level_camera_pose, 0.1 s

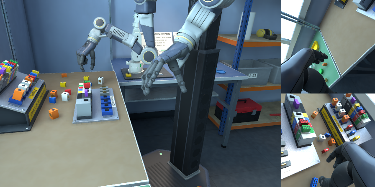R -268 330 1056, 0 100 0, -63 0 -78, 24, tips 15 19 124, 15 74 125, 6 43 74, -10 40 66, -21 39 60. L 79 241 577, 7 92 -38, 98 0 19, 96, tips 15 12 123, 21 -106 124, 4 -106 125, -13 -107 122, -28 -104 102. Base. Camera 1244, 1 40 91, 100 -3 0
R433583514500600500437500422024t500500500i500500500m500500500r500500500l500500500 L520560394507592462598500519096t500500500i500500500m500500500r500500500l500500500 B500500500

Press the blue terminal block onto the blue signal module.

R432589519500600500444500417024
